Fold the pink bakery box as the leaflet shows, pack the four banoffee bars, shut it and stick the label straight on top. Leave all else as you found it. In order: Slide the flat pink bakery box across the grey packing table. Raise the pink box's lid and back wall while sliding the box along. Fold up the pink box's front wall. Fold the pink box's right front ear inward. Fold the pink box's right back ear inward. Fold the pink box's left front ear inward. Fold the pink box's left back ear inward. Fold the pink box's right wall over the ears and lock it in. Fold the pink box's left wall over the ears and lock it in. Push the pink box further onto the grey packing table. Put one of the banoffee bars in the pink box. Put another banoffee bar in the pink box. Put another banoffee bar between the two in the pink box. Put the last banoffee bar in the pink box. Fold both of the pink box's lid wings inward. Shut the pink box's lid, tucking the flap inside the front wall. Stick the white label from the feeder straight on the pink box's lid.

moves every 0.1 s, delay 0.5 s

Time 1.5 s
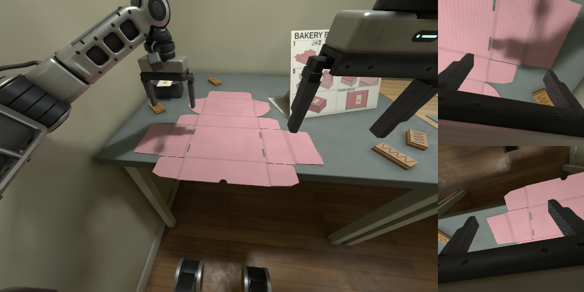C544 R541533293500600500400500509110e604511279 L464556353500600500400500509110e417531306

hold
R500498500 L500498500
R500494500e500494500 L500494500e500494500
R500488500e500488500 L500488500e500488500
R500483500e500483500 L500482500e500482500
R500478500e499479500 L500478500e501479500
R500476500e499478500 L500476500e501478500
R500478500e499480500 L500478500e501480500
R500482500e500482500 L500482500e500482500
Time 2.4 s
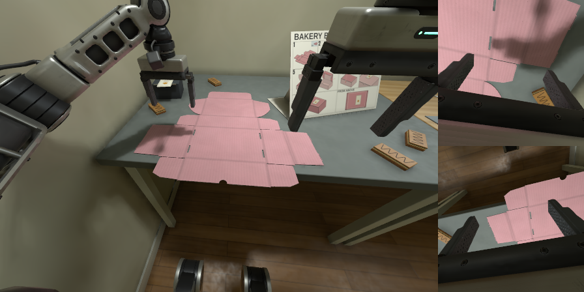C544 R541533293500600500400500509110e604512279 L464556353500600500400500509110e417532306

R500482500e500482500 L500482500e500482500
R500482500e500482500 L500482500e500482500
R500482500e500482500 L500482500e500482500
R500482500e500482500 L500483500e500482500
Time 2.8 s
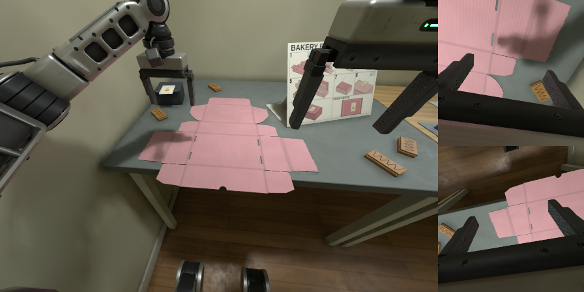C544 R541531293500600500400500509110e604511279 L463554353500600500400500509110e417531307

R500483500e500482500 L500483500e500483500
R500483500e500482500 L500483500e500482500
R500483500e500482500 L500483500e500482500
R500482500e500482500 L500481500e500482500
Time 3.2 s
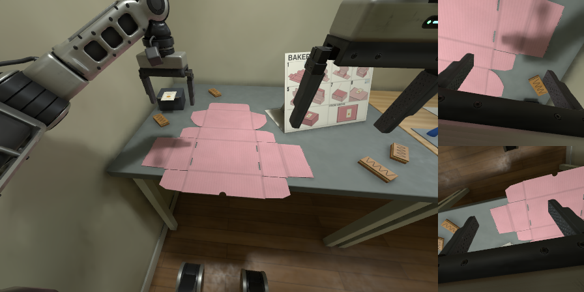C544 R541531293500600500400500509110e604511279 L463554353500600500400500509110e417531307

R500481500e500482500 L500481500e500482500
R500482500e500482500 L500483500e500482500
R500482500e500482500 L500483500e500482500
R500483500e500482500 L500482500e500482500
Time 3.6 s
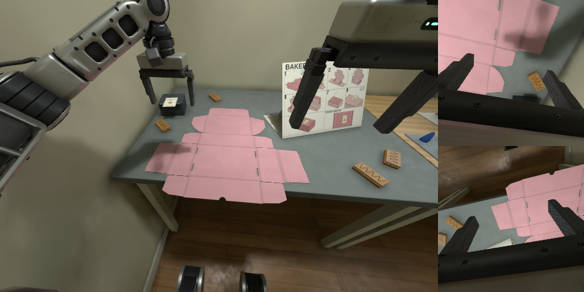C544 R541531293500600500400500509110e604510279 L463554353500600500400500509110e417530307

R500482500e500482500 L500481500e500482500
R500483500e500483500 L500483500e500482500
R500486500e501485500 L500487500e499485500
R500492500e502489500 L500492500e499489499
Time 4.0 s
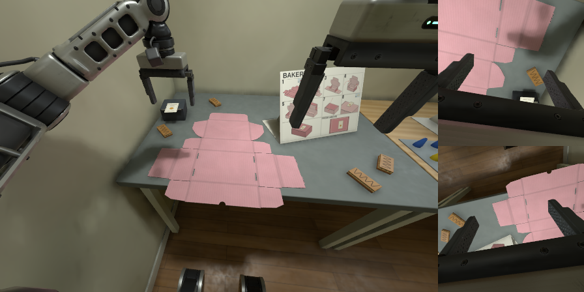C544 R541531293500600500400500509110e604511279 L463554353500600500400500509110e417531307

hold
hold
hold
hold
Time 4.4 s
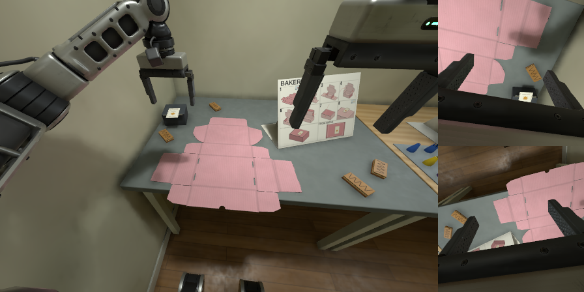C544 R541532293500600500400500509110e604511279 L463555353500600500400500509110e417530307

hold
B497500498
B487500493
B473500485
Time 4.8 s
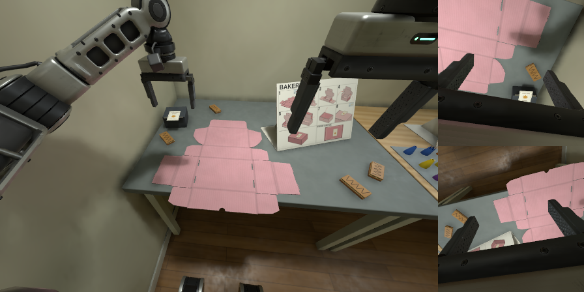C544 R541533293500600500400500509110e604512279 L463556353500600500400500509110e417531306

B458501477
L501498497 B448502471
B442502468
B442501467
B446501469
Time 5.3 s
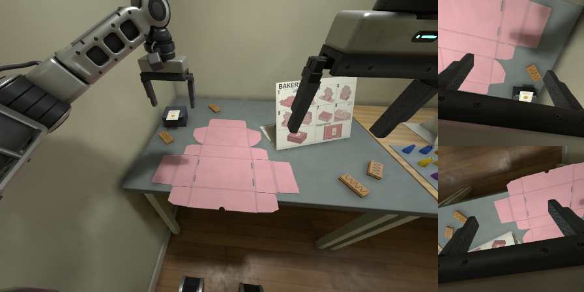C545 R541534293500600500400500509110e604511279 L464557352500600499400500509110e417531306

L500500501 B455501474
B467501481
L499501502 B482501489
B495500494
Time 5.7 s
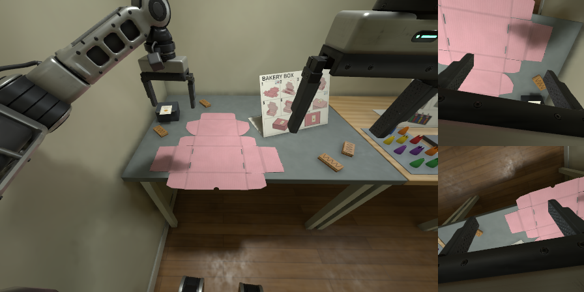C544 R541533293500600500400500509110e605511275 L464556352500600500400500509110e418531304

B501500490
B501500478
B500500463
L501499499 B500500451
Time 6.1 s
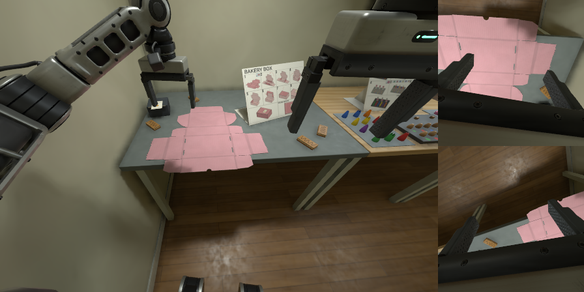C544 R541533293500600500400500509110e604512279 L464556353500600500400500509110e417531307

R501500500 B500500442
R501500500 L501500501 B499500435
B499500429
L501499499 B500500426
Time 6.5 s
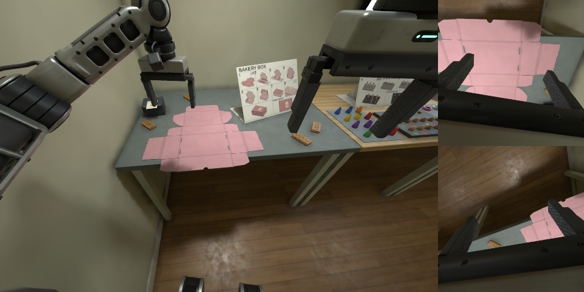C544 R541533293500600500400500509110e605511277 L464556353500600500400500509110e419531308

L501500500 B500500425
B500500427
B500500430
B500500437
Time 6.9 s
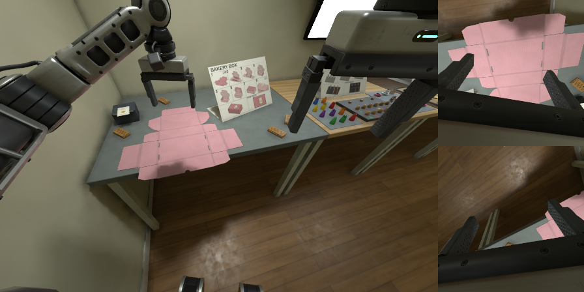C544 R542533293500600500400500509110e606511276 L464556353500600500400500509110e420531309

B500500445
L499500500 B500500456
B500500467
L499500500 B500500480
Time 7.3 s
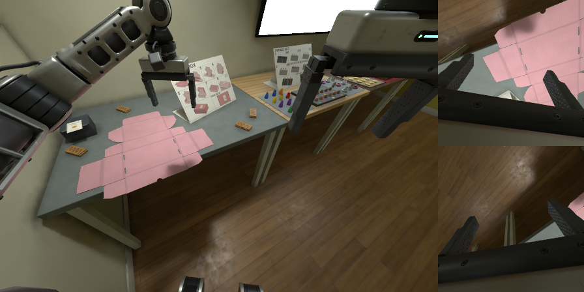C544 R542533293500600500400500509110e606511277 L464556353500600500400500509110e420531309

R499500500 L498500500
R499500501 B506500499
B516500501
R500501502 L500501501 B527500500
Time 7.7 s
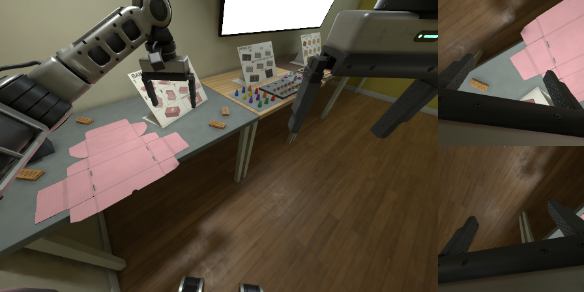C544 R542533293500600500400500509110e604511279 L464556353500600500400500509110e417531307

B537500500
B546500499
B553500499
B558500500
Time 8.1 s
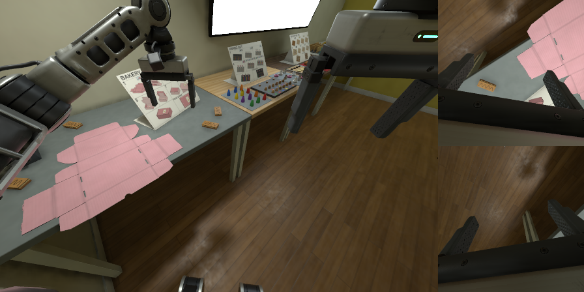C544 R542533293500600500400500509110e604512280 L464556353500600500400500509110e417531307

B563500500
B566500500
B567500500
B566500500
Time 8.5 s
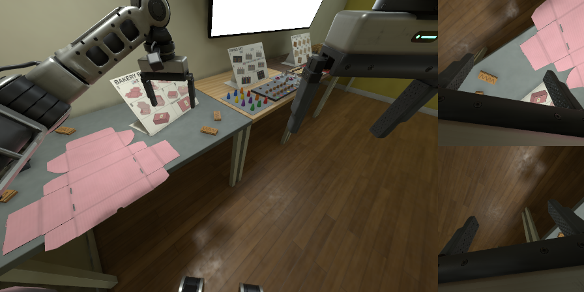C544 R541533293500600500400500509110e605512283 L464556353500600500400500509110e417531310

B564500499
B560500499
B554500500
B547500500
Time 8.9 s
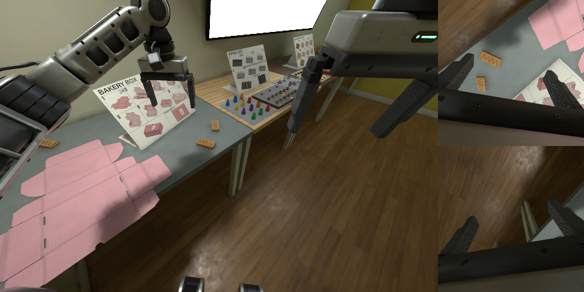C544 R541533293500600500400500509110e604511283 L463556353500600500400500509110e417531310

B538500500
B529500500
B519500500
B509500500
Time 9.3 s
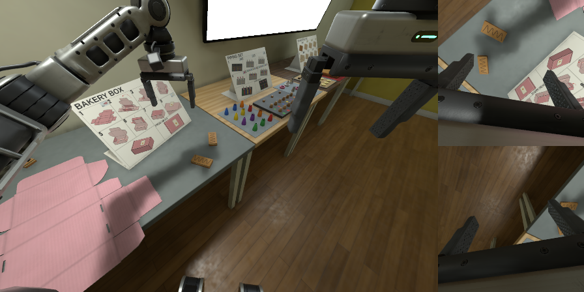C544 R541533293500600500400500509110e604511279 L463556352500600500400500509110e417531306

B501500504
B497500512
B495500522
B494500532
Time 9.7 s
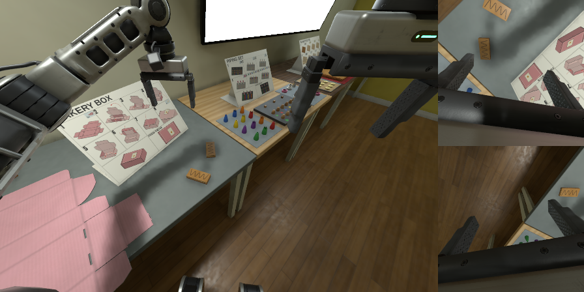C544 R541533293500600500400500509110e604511280 L463556352500600500400500509110e417531307

L499500500 B493499541
R499500500 B492499549
L499500500 B490499557
B488500564
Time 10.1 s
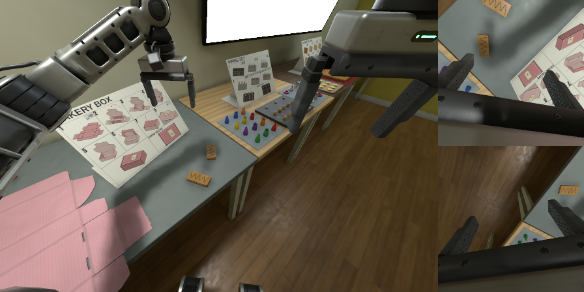C544 R541533293500600500400500509110e604512280 L463556352500600500400500509110e417531306

B487499570
L499500499 B487499574
R500500500 B486499577
B485499579
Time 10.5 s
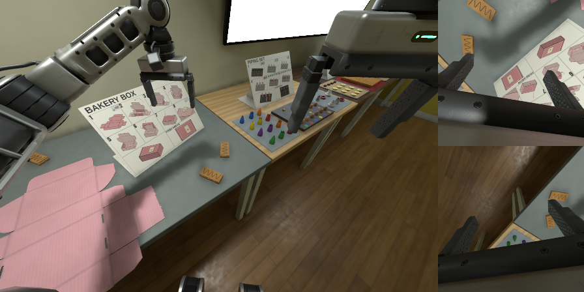C544 R541534293500600500400500509110e604511280 L463556352500600500400500509110e416531306

B485499581
B486499580
B486499578
B486499575
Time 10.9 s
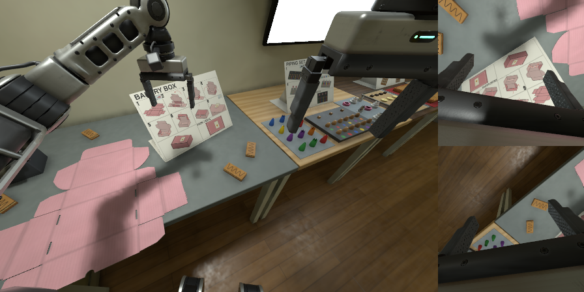C544 R541534293500600500400500509110e602511282 L463556352500600500400500509110e414531303

B487499571
B488499565
B489499559
L501500500 B490500552
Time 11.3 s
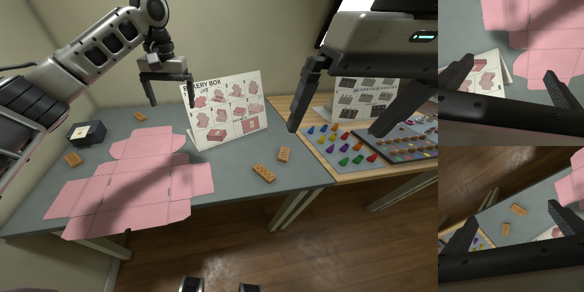C544 R541533293500600500400500509110e602511282 L463556352500600500400500509110e414531303

B492500544
B494500534
R501500500 L501500501 B496500525
B497500515
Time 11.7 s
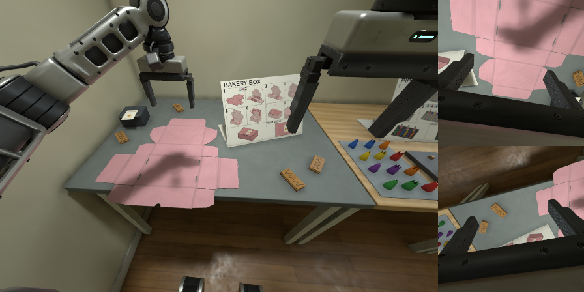C544 R541533293500600500400500509110e603511281 L463556352500600500400500509110e415531304

R501500500 L502500500
hold
L501500500
hold
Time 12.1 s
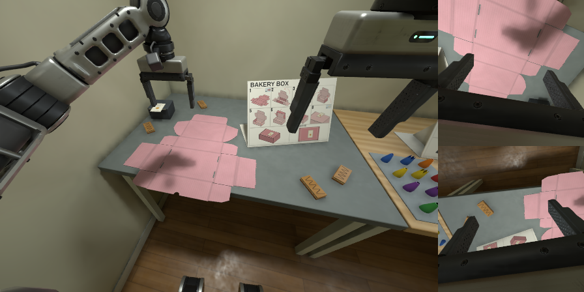C544 R541533293500600500400500509110e604511280 L463556352500600500400500509110e417531306

hold
hold
hold
hold
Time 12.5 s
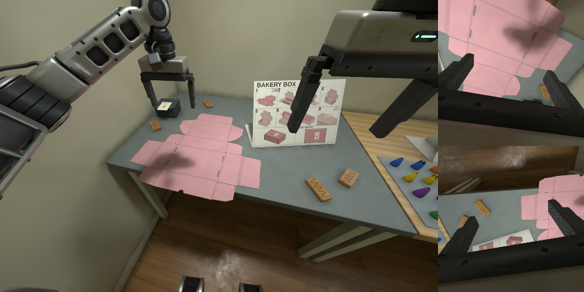C544 R541533293500600500400500509110e604511280 L464556352500600500400500509110e417531306

R497501499499501502500
R493503497497503505500
R488505494494506507500
R484506492491509510500
R479506490488511512500
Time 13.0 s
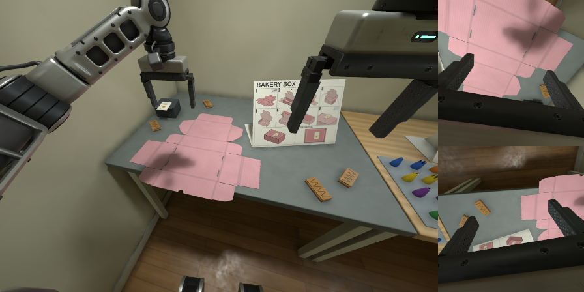C544 R541533293500600500400500509110e604511280 L464556352500600500400500509110e417531306

R475505488486514515500
R471502486482517516500e505511498
R468498485478520517500e506512497
R466493485473522518500e506515497
